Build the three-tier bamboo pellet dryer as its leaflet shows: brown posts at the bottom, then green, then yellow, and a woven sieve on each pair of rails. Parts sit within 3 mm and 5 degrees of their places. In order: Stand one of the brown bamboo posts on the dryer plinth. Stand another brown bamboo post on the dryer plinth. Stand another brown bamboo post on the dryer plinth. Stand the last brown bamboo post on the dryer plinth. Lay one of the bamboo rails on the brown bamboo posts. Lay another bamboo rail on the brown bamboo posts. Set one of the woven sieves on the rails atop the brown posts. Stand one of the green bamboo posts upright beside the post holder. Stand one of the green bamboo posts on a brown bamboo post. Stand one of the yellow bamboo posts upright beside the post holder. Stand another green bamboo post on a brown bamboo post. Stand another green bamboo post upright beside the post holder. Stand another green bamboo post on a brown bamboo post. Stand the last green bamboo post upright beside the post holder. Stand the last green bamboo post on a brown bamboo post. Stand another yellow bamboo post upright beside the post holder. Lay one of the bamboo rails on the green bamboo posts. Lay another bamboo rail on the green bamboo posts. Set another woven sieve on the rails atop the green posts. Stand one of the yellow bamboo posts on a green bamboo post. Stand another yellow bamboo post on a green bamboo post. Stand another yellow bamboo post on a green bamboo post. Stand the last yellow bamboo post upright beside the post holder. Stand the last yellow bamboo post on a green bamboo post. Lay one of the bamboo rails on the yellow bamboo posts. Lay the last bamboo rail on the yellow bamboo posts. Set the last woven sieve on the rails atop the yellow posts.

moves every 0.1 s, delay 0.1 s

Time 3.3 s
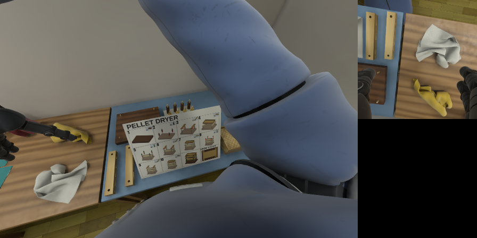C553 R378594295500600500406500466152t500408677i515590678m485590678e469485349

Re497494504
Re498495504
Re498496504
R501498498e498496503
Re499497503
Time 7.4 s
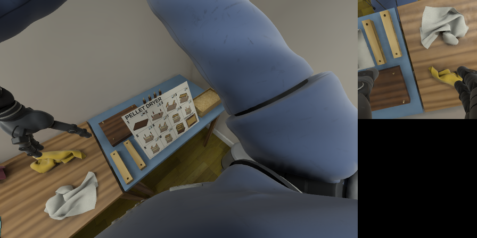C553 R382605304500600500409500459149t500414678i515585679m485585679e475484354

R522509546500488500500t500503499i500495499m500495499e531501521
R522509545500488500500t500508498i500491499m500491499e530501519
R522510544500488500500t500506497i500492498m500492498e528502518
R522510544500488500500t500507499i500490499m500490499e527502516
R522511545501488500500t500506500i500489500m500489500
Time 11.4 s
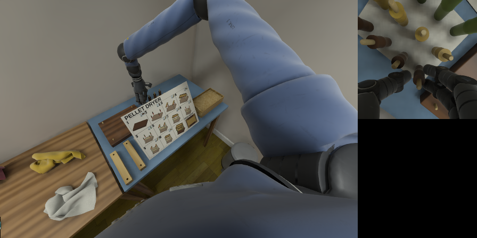C553 R432654414500600500486500401019t500478676i515519678m485519678e523514388

Rt500505500i500494500m500494500
Rt500502499i500499499m500499499
Rt500509496i500494497m500494497
R499499498t500516492i500488494m500488494
R499498498t500522490i500483493m500483493
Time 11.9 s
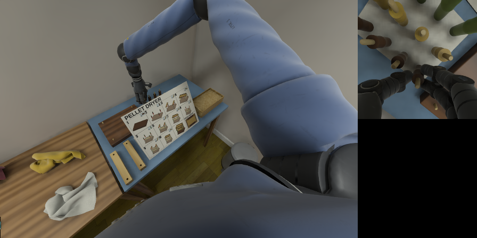C553 R432654414500600500486500401012t500481677i515515678m485515678e523514389

R499498498t500520491
hold
Rm500485494
hold
R499494499
R499486498
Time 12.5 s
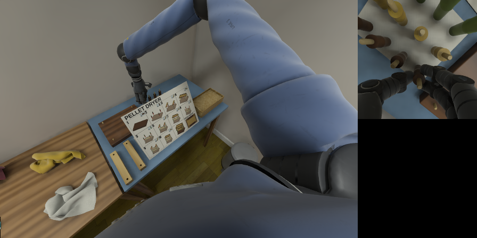C553 R432654414500600500486500401008t500483676i515514678m485513677e523514388

R494479495
R485476489
R473478482
R462482476e468495491
R457487473e462498489
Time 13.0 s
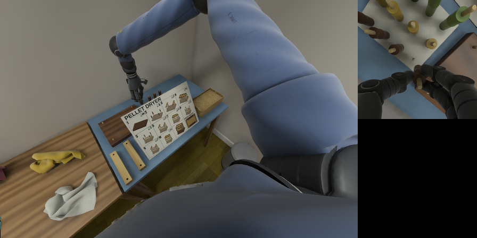C553 R425644410500600500486500401008t500483676i515514678m485513677e520509386

R456489471e460500488
R456492471499500499500
R456492471
R455494470
R456495471
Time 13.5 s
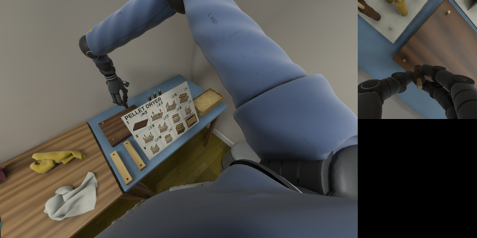C553 R402639394502600499486499401008t500483676i515514678m485513677e500508379

R455495470e459505481
R455495470
R455495471
R456496471
R460496474500500500500
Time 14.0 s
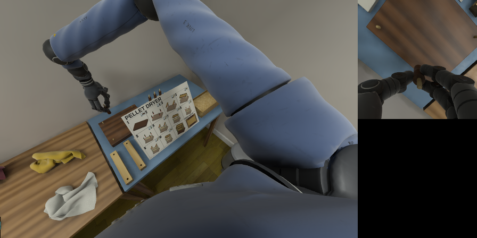C553 R378637379502600498486499401008t500483676i515514678m485513677e478510369

R468498479
R479501485
R489504492
R497504497
R500502498
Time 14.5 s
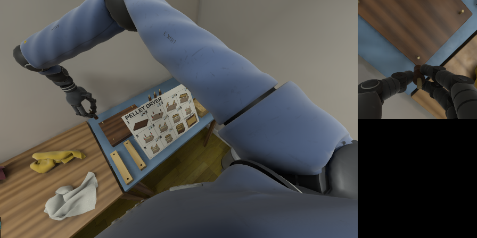C553 R363637369502600498486499401008t500483676i515514678m485513677e465514360

Re496500497
hold
hold
R507505499
R512510498
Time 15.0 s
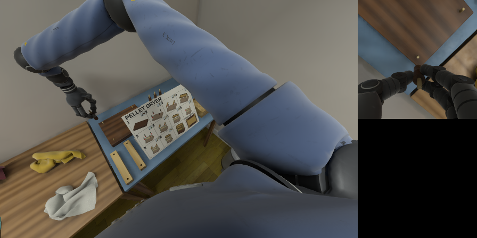C553 R363638369502600498486499401008t500483676i515514678m485513677e464514360

R514512498500499499500
R512510499
R507505499i500483493
R503500498
hold
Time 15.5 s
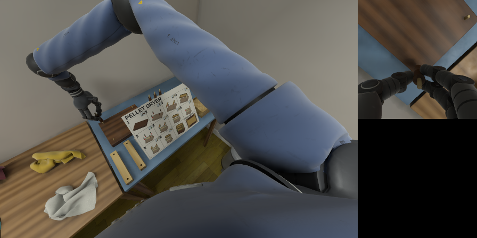C553 R368644369503600499487499401008t500483676i515514678m485513677e468516363

hold
R500499499
R500501499
R500504499499501500500
R500505499
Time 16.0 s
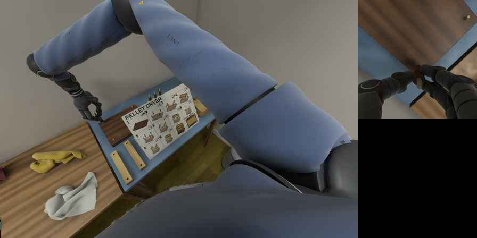C553 R368645369503600498486499401008t500483676i515514678m485513677e468517363

R500504499
R500504499
R501504499
R501504499
R500504499
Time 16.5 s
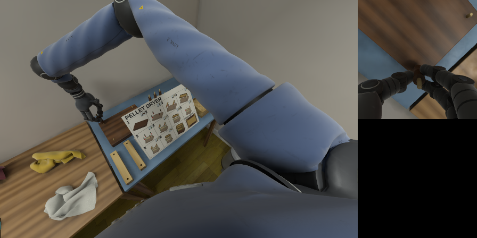C553 R369648369503600497486498401008t500483676i515514678m485513677e468519364

R500504499t500518492i500483492
R500504499
R501504499
R501503499
R501502499
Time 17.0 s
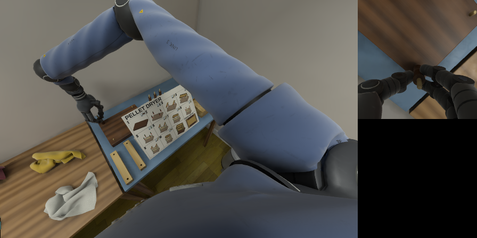C553 R368650368503600497486498401008t500483676i515514677m485513677e467521364

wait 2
Rt500509497i500491497m500492497
R500501500t500499500i500499500m500499500
Rt500498500i500501500m500501500
Rt500498500i500503500m500503500
Rt500497500i500504500m500504500
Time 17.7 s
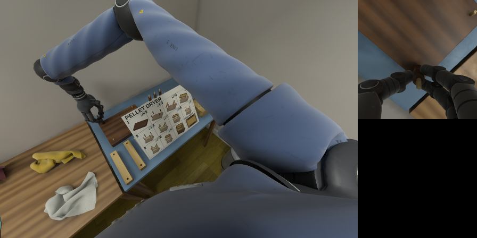C553 R368650369503600497486498401011t500481676i515515678m485514678e467521364

Rt500492500i500510500m500510500
R501498498t500488500i500514500m500514500
Rt500492500i500510500m500511500
Rm500506500
Ri500501500
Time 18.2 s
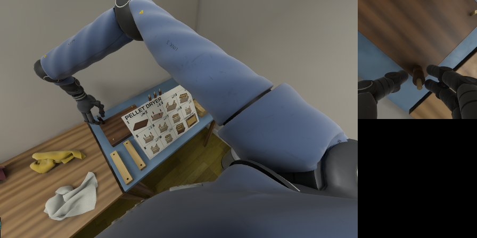C553 R368651368503600498486498401035t500470676i515528678m485527678e467521364

R500493499e499496498
R500483499e501490498
R502471501e505483499
R506463503e509478500
R514464509500500500500e516479505
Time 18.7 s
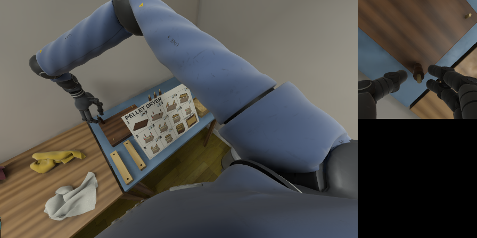C553 R369644369503600498486498401036t500470676i515529678m485528678e468516363

R525475518e525484512
R535488525500500500500e533489518
R542496530e536493520
R544500532500500500500e539496521
R544500531e540498520
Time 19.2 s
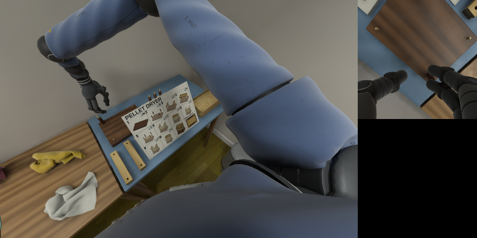C553 R383633380502600498486499401036t500470676i515529678m485528678e484507371

R544499530500500500500e538497517
R544500531501500500500e537497515
R544500531e537498514
R543500531500500500500e536500513
R543500531500500500500e536499511
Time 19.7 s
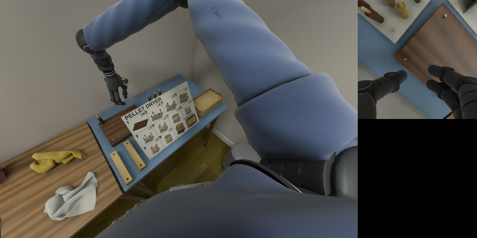C553 R407634398501600499486499401036t500470676i515529678m485528678e506504380

R544501531e536500510
R544500531501500500500e535501509
R543500531e533500507
R538501528e529502506
R531503522e522504505
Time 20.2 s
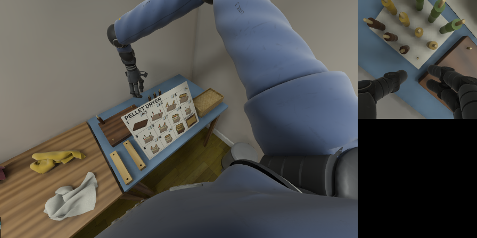C553 R431635415500600500486500401036t500470676i515529678m485528678e526502386

R521507514e513506504
R509510506501500500500e505508503
R502509501
R500504499
R499499499500500500500
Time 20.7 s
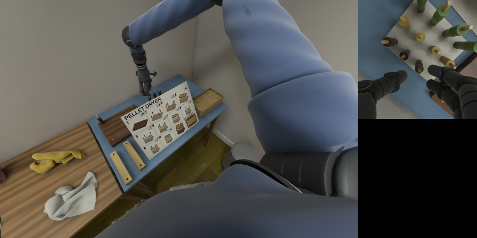C553 R441639423500600500486500401036t500470676i515529678m485528678e533504387

hold
hold
R499508498
R499518498
R499525498
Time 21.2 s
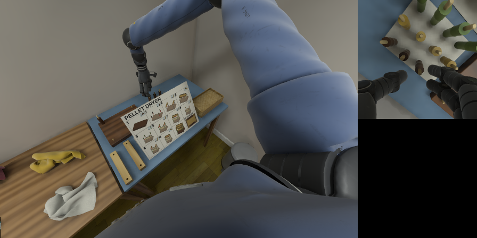C553 R441642423500600500486500401036t500470676i515529678m485528678e533505388

R499525499
R500521498
R500514498t500503500i500496500m500497500
R500506499t500504500i500495500m500496500
R500502499e501511503
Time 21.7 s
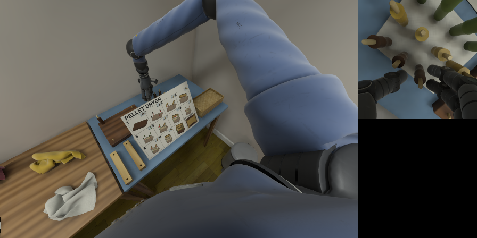C553 R441653423500600500486500401034t500471676i515527678m485527678e531514390

Rt500504500i500495500m500496500
Rt500504500i500495500m500496500
Rm500496500
Rt500504500i500495500m500496500
Rt500504500i500495500m500496500
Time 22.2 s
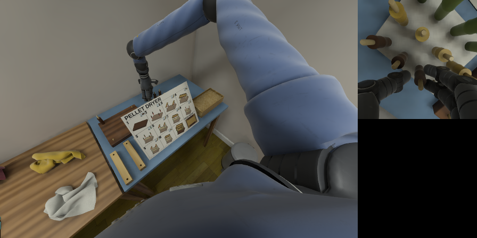C553 R441654423500600500486500401022t500477676i515520678m485522678e532516390

Ri500495500m500496500
Rt500504500i500495500m500496500
Ri500495500m500496500
Rt500499500i500499500m500496500
Rt500504499i500496499m500497499
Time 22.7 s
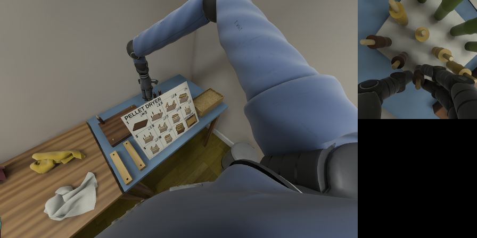C553 R441654423500600500486500401013t500481676i515515678m485517678e532516391

Rt500512495i500491496m500492496
Rt500518492i500487494m500489495
Rt500514494i500490495m500491496
Ri500491496m500489496
Rt500512496i500491497
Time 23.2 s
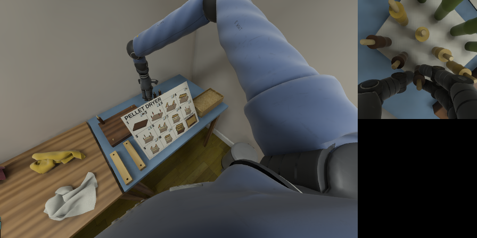C553 R441654423500600500486500401008t500483675i515512677m485516677e532516391

R499496499
R499488499
R498479496
R494471487
R488470477
